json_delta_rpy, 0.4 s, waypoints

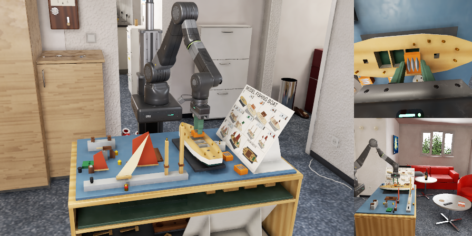R 581 85 130, -1 -1 -100, -100 -7 1, 35. Base. Camera 1912 -375 713, -90 24 -35, 25 97 3

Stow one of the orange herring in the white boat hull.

{"arm": {"position": {"x": -0.1, "y": -0.7, "z": -6.1}, "rotation": {"roll": 0.4, "pitch": -0.3, "yaw": 0.0}, "grip": 0.23}, "base": {"forward": 0.0, "left": 0.1, "turn_left": 0.0}}
